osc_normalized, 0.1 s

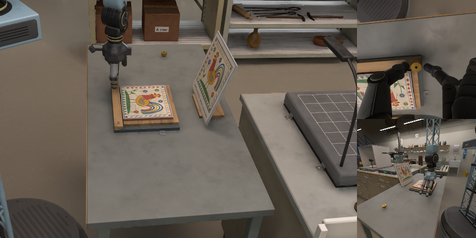R 558 68 58, -1 0 -100, 64 77 0, 35, tips 0 -30 176, 30 125 157, 0 28 178, -30 123 159. Base. Camera -353 -1253 1013, 57 58 -58, 75 -66 7

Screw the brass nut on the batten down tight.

[0.000, 0.000, 0.000, 0.000, 0.000, 0.000, 0.55, 0.000, 0.006, 0.000, 0.000, 0.000, 0.000, 0.000, -0.007, 0.001, 0.000, -0.008, 0.002, 0.000, 0.000, 0.000]
